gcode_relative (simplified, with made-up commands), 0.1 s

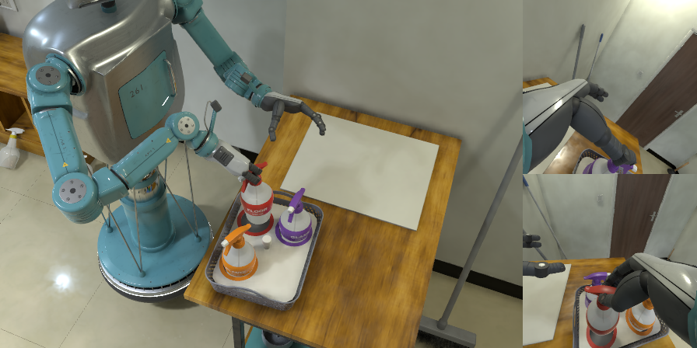R 523 -74 1073, 21 54 -81, 94 -35 1, 10, tips 16 34 123, 21 57 126, 4 61 125. L 577 52 1120, 69 -68 -26, -70 -71 0, 96, tips 16 18 119, 21 -112 121, 4 -112 122. Base. Camera 1012 -842 2151, -33 55 -77, 85 52 0

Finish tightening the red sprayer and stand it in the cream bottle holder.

T1 G91 G1 X-0.3 Y0.4 Z-4.1 A-0.3 B0.4 C0.0 S0.0
